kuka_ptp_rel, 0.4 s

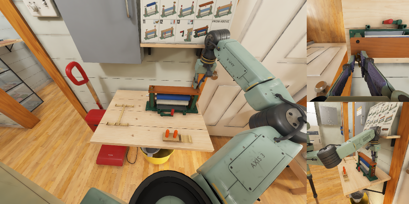R joints 45 102 -72 80 -83 102 -158, 813 -28 192, 13 4 -99, -28 96 0, 14. Torso joints 604. Base. Head 21 43. Camera 233 30 538, 68 26 -69, 36 -93 0

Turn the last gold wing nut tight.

PTP_REL {A1 0.44, A2 1.32, A3 -1.62, A4 0.00, A5 1.65, A6 -1.50, A7 41.29}
GRIP(12.4)
